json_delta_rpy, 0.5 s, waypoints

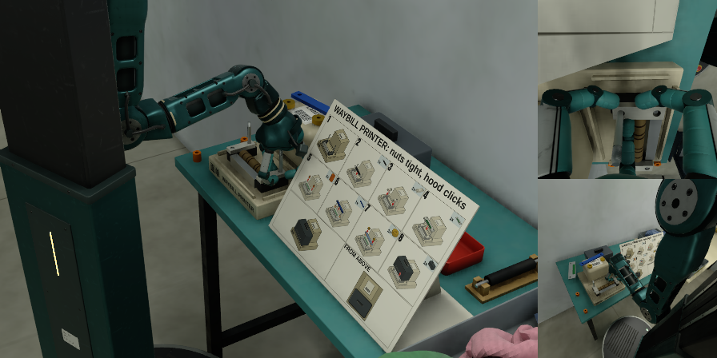R 312 -149 61, 0 0 -100, -57 82 0, 25, tips 0 -20 135, 17 10 135, -20 11 135. Base. Camera -843 -955 994, 68 49 -55, 59 -81 0

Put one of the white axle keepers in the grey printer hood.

{"arm": {"position": {"x": -0.1, "y": -0.2, "z": 46.8}, "grip": 0.06, "thumb": {"thumb_x": 0.0, "thumb_y": 2.5, "thumb_z": -1.7}, "index": {"index_x": -3.8, "index_y": -2.3, "index_z": -2.3}, "middle": {"middle_x": 7.5, "middle_y": -4.3, "middle_z": -3.7}}, "base": {"forward": 0.1, "left": 0.0, "turn_left": 0.0}}
